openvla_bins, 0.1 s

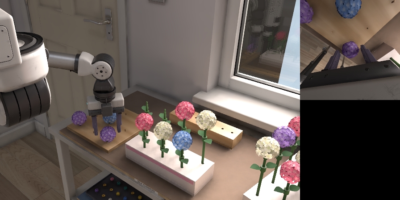R -140 97 1035, 0 88 48, 97 -11 21, 64. Base. Camera 1408, 0 -88 -48

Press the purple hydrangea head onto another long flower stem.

128 132 130 128 128 128 149 128 128 128
